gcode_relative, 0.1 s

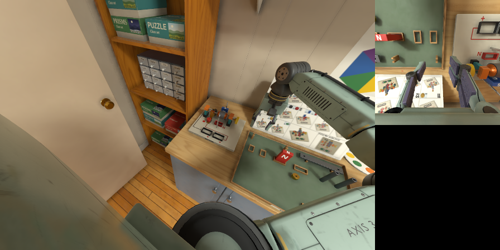R 761 -40 134, 0 1 -100, 0 100 1, 54. Base. Camera 225 42 561, 59 36 -72, 52 -85 0

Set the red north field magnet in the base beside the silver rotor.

G91 G1 X-10.3 Y-24.9 Z-1.8
